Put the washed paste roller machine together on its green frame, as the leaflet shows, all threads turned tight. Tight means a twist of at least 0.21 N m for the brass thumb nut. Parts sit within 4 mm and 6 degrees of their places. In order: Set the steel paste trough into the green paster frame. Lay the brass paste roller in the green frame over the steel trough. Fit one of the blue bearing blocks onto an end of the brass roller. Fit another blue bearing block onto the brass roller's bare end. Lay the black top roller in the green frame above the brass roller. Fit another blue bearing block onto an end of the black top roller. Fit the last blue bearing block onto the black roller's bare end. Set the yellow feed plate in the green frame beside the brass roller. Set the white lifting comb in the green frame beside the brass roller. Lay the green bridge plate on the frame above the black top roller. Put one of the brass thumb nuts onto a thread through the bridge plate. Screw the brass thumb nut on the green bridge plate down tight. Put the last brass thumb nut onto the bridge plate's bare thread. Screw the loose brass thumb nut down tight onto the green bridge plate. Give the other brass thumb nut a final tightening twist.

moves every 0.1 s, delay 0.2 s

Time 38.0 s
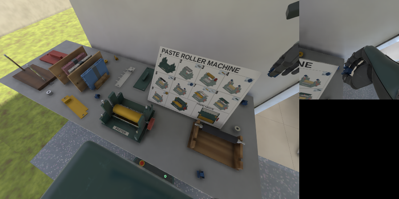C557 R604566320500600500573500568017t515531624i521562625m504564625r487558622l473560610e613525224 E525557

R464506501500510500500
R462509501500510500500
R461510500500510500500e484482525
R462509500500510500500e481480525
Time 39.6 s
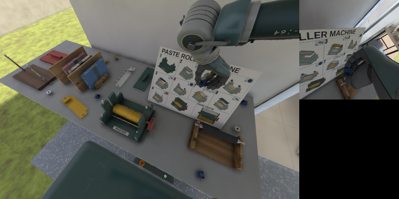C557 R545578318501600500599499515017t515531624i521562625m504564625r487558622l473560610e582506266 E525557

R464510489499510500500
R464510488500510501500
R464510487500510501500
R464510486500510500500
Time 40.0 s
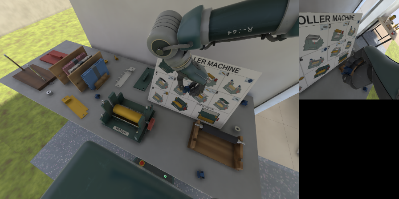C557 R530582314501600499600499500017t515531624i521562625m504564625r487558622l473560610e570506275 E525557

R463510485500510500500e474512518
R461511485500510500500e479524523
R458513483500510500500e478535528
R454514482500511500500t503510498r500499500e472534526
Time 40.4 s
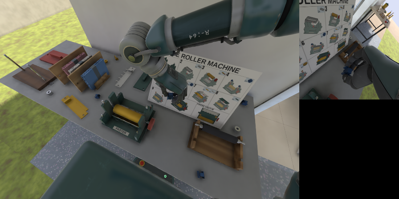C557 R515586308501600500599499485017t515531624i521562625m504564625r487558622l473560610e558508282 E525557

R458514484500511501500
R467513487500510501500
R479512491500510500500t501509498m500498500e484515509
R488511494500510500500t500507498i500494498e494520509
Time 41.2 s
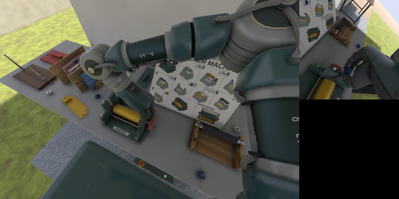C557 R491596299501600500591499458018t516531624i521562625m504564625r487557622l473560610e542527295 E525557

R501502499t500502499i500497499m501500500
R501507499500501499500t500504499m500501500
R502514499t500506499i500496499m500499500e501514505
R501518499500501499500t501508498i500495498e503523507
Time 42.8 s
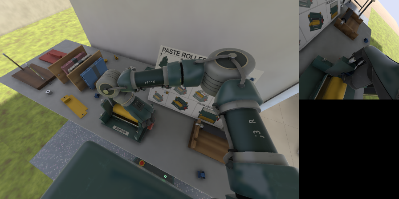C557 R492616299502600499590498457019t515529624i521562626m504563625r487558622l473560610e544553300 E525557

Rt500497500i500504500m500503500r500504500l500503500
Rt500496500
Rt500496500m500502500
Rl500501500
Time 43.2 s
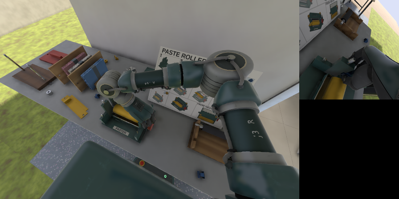C557 R492617299502600499590498457024t515528624i521566626m504567625r487562622l473563610e544554300 E525557

Rt500498500i499501500m500502500
hold
Rm500502500
Rm500503501
Ri500501501
R500500499t500498500i500505500m500505501r500504500l500504500
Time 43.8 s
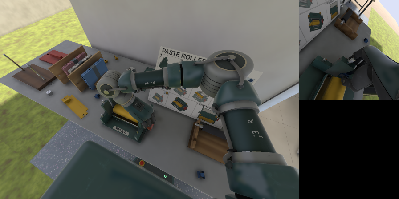C557 R491617299502600500590498457029t515524624i520567625m504567625r487563622l473565610e544554300 E525557

R500495499t500499500i501505500r500508500l500508500
R500486499t500500501m500505501
R500473499i501501500m500501500l499504500e501481499
R500462499i500499500m500499500r500501499e500467497
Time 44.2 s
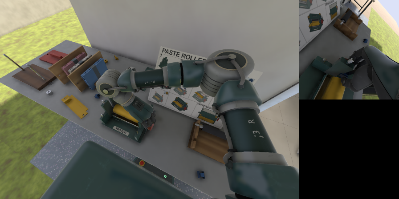C557 R491615299502600499590498457034t515523624i521572626m504571625r487569622l473571610e544553300 E525557

R500457500500498500500i500498500m500498500e500457494
R501459499500496500500e500456491
R509471499501493500500e506466491
R520485498501490499500e516476491
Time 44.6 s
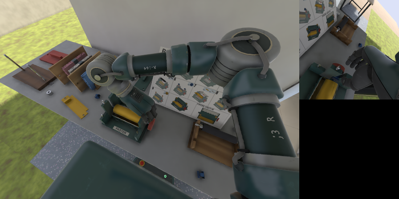C557 R492599299502600500591498459033t515523625i521571626m504571626r487571621l472573610e545541299 E525557

R537494498501489499500e530474486
R551496498501489500500e544473480
R558496497502489500500e549469473
R558497497502488500500i500501500e543462465
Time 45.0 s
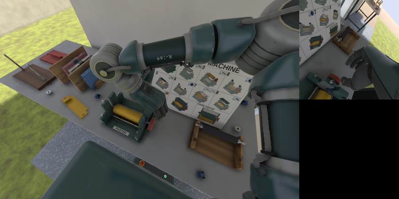C557 R503592298502600501596498472032t515523625i521570626m504570626r487571621l472573610e551528294 E525557

R553498497501488499500e536461461
R549498497501489499500e535473462
R547499498501489500500e534479461
R547499499501489500500t500499500m500501500e537486461
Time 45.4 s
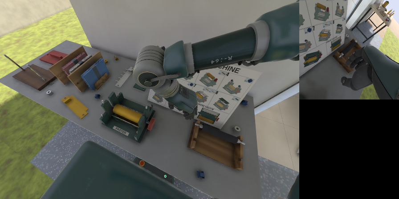C557 R527591298502600504599499489033t515523625i521571626m504570626r487571621l472573610e570514281 E525557

R547498500502488499500e540497461
R547499502502488499500e542506460
R547499503501489500500e541510457
R546499504501489500500r500501500l500501500e538512455
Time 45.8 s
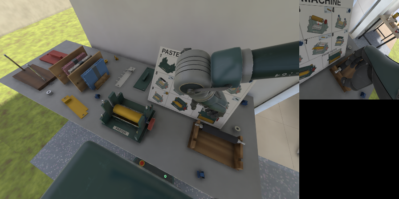C557 R547590298500600506600499506034t515522625i521571626m504571626r487571621l472573610e586509264 E525557

R546499505502489499500
R545498507502489499500
R545498508502489500500
R545498509502489500500
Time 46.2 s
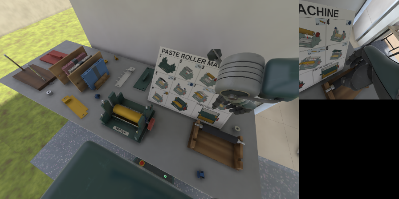C557 R567590300499600507598499522034t515522625i521571626m504571626r487572621l472574610e602514245 E525557

R546499511501489500500
R545499512501488500500
R545499513502488500500e513528466
R545498514502489500500
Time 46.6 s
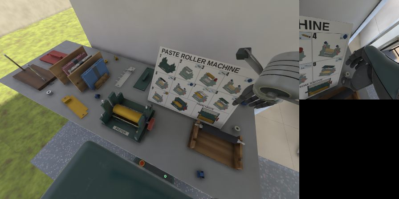C557 R587589305496600508593500538034t515522625i521571626m504571626r487572621l472574610e612524227 E525557

R545498516501489500500
R544498517501488500500
R544499517502488500500
R543499517502489500500
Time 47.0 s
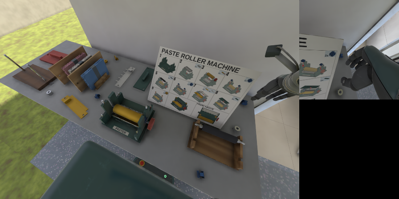C557 R606588311494599509585500553034t515522625i521571626m504571626r487572621l472574610e616533215 E525557

R541501516502489501500
R538505515501489501500
R534510513501489500500
R528515512502489500500i500501500
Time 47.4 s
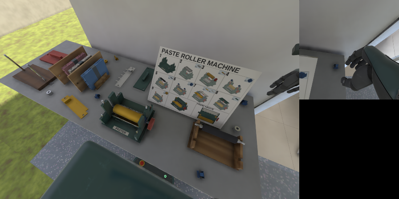C557 R625588318491599510575500567034t515522625i521571626m504571626r487572621l472574610e617537213 E525557

R523521509502488501500
R518526506501488501500
R513533504501489501500e502510508
R508538503501489500500e502511508
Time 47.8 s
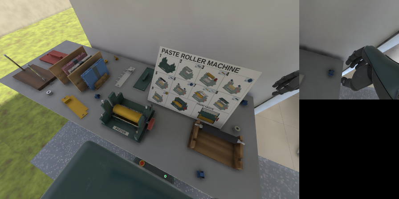C557 R636595322488599509562500578034t515522625i521572626m504571626r487572621l472574610e618540215 E525557

R504543501501488500500e502515507
R501543500501489501500e502517508
R499528499501494501500e501510505
R498510499
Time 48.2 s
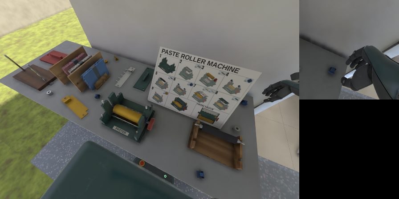C557 R640612324485599508548500588035t515522625i521572626m504571626r487572621l472574610e619546219 E525557

hold
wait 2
R499500500
R496505505500499500500
R491516513
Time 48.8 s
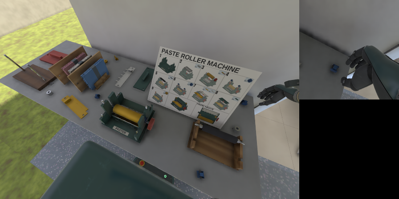C557 R640617324484598508545500589035t515522625i521572626m504571626r487572621l472574610e619548220 E525557

R488524518
R489526517
R492524512500499499500
R495523505
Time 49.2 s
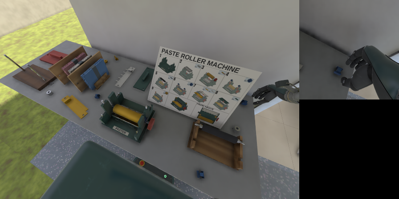C557 R637622328484598507544500590035t515522625i521572626m504571626r487572621l472574610e619550225 E525557

R497519501
R498514500
R499509500
hold
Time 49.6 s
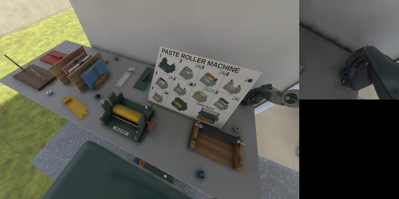C557 R635632332484599507543500590035t515522625i521572626m504571626r487572621l472574610e618553231 E525557

hold
hold
Rt500506500i500494500m500494500r500496500l500496500
hold
Rt500506500i500494500m500494500r500496500l500496500
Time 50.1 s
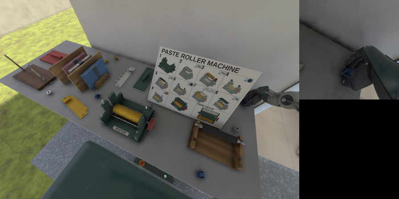C557 R635634332485599507543500590035t515522625i521572626m504571626r487572621l472574610e618554232 E525557

Rt500503499i500497499m500498499r500495500l500495500
Rt500507498i500495499m500498499
Rt500501500i500498500
R499492498t500505499i500496500m500498500r500494500l500494500
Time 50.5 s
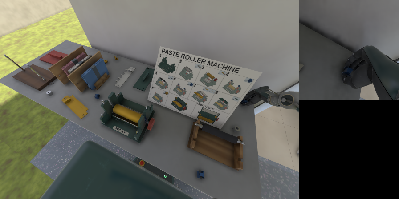C557 R635634332485599507543500590022t515529625i521565626m504565626r487567621l472569610e618554231 E525557

R500478497t501510497i499494498m500496499
R503466491t501512497i499494498
R506461481t501510497m500496499r500498500l500498500e502484473
R503461474t501509498
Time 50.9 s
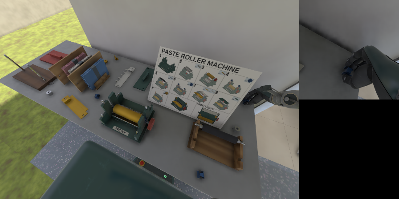C557 R636630331485599507543500590018t515531624i521563626m504564625r487560621l472562610e618553230 E525557

R493461472t501508498
R482462472t500507498i500495499m500497499
R476462473t500505499i500496499
R473462473t500504499i500497499m500498499
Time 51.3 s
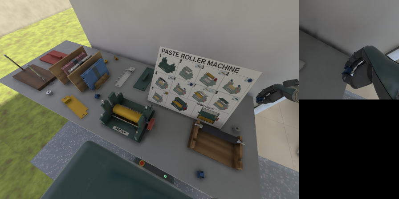C557 R636614322485599508543500590017t515531624i521563625m504563625r487558621l472560610e619547217 E525557

R473462473t500503499
R478471479t500502500i500498500m500499500
R488486490
Rt500504499
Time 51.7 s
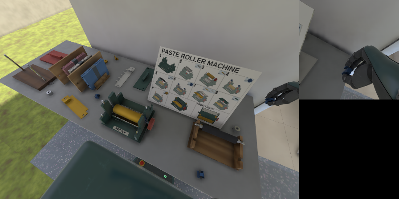C557 R626598310485599508544500590018t515530624i521563625m504563625r487558621l472560610e618547201 E525557

Rt500503499
Rt500502499
Ri500499499
Rt500501500
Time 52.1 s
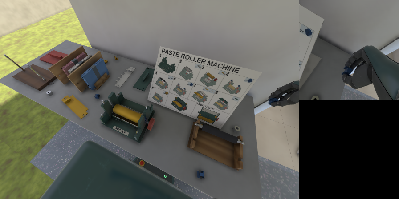C557 R624594308485599507543500590019t515530624i521563626m504563626r487558621l472560610e617548199 E525557

R498500500
Rt500504499i500498499
R498500500t500506499i500498500
Rr500499500
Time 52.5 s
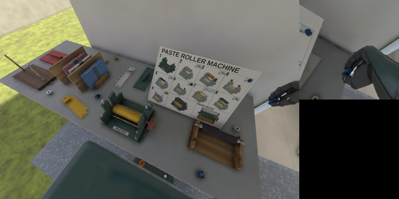C557 R624594308485599507543500590019t515529624i521563625m504563626r487558621l472560610e617548199 E525557

Ri500497500m500498499
Rt500503499 B499501500
Rt500502499i500498499 B495505500
Rt500502499m500499499 B488513500
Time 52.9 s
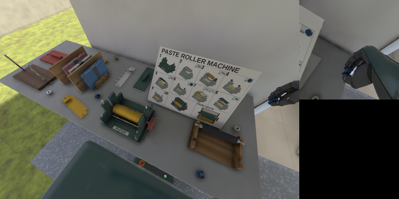C557 R623594308485599507543500590018t515531624i521564626m504563626r487557621l472560610e617548199 E525557

Rt500502500 B479524500
Rt500504500 B471534500
Rt501508498i500496499m501498499 B465541499
B461545499
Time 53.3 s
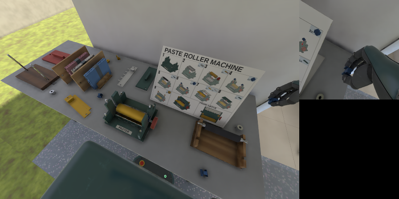C557 R623594308484599507543500590019t515529624i521563625m504563625r487557621l472560610e616547199 E525557

Rt500505499i500497500m500498500l500499500 B458548499
B457549500
B458548500
Rt500504499 B462545500
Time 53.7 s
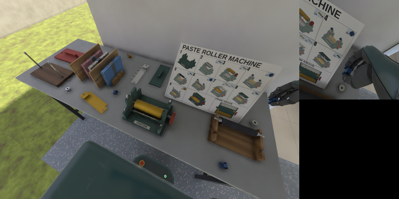C557 R623594308485599507543500590018t515531624i521563625m504563625r487557621l472560610e617548199 E525557

Rt500503499i500498499 B467540499
Rt500502499 B473532499
B479523500
Rt500502500i500499500 B487514500
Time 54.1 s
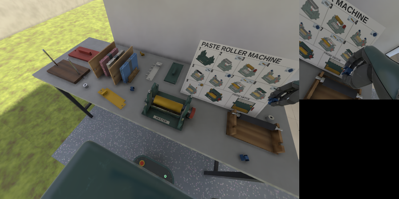C557 R624594308485599507543500590018t515530625i521563626m504563625r487557621l473559610e618548199 E525557

hold
Rm500499500
hold
hold
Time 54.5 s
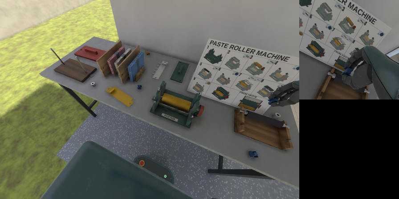C557 R624594308485599507543500590019t515529625i521563626m504563625r487557621l473559610e618548199 E525557

hold
Rt501502499
hold
hold
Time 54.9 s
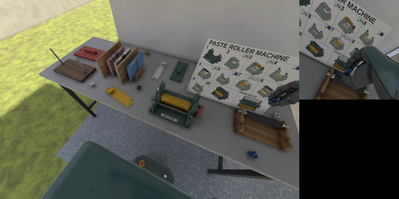C557 R623594308485599507543500590019t515529625i521563626m504563626r487557621l473559610e617548199 E525557

hold
R495495500500506500500
R490490502500512500500
R481489504500514500500t500502500
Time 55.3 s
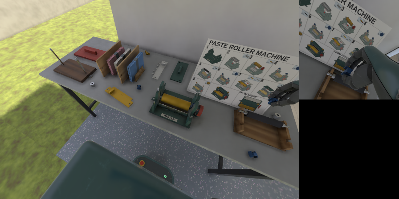C557 R623594308485599507543500590019t515529624i521563626m504563626r487557621l473559610e617548199 E525557

R473493506500514500500
R462496509500514500500
R455498511500514500500
R452500512500514500500e500480531
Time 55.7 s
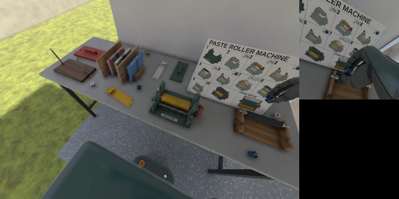C557 R617590309486598510559500581019t515529625i521563626m504563626r487557621l473559610e618545201 E525557

R453501511500514500500
R456501510500514500500
R459502510500514500500
R460502510500514500500
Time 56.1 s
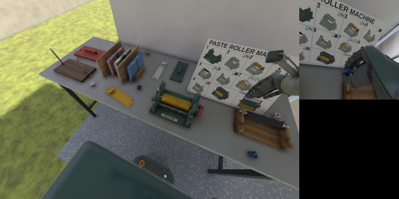C557 R598590314489599513574500567019t515529625i521563626m504563626r487557621l473559610e618538214 E525557

R460502509500514501500e487480545
R460502509499514501500
R461501509500514500500
R460501510500514500500
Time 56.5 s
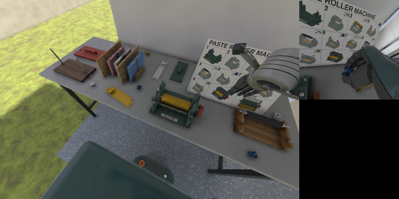C557 R581590318491598515586500550019t515529625i521563626m504563626r487557621l473559610e614530233 E525557

R460501509500514500500
R460502509500514500500
R461502509500514500500
R461502510500514500500e465493541
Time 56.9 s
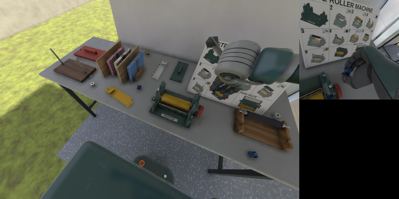C557 R565591323495599516595500531019t515529625i521563626m504563626r487557621l473559610e604525253 E525557

R460502510500514501500e462493538
R460501509500514500500e458487533
R461501509500514500500e456488530
R460501510500514500500e457495528
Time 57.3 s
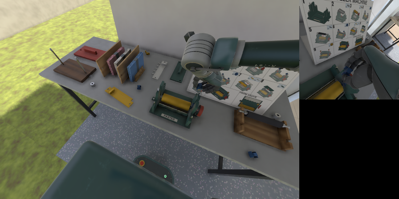C557 R551591326498598517599500514019t515529625i521563626m504563626r487557621l473559610e590522271 E525557

R458502510500514501500
R453503511500514500500
R449504513500513500500e455523531
R453505512500513500500e462535529
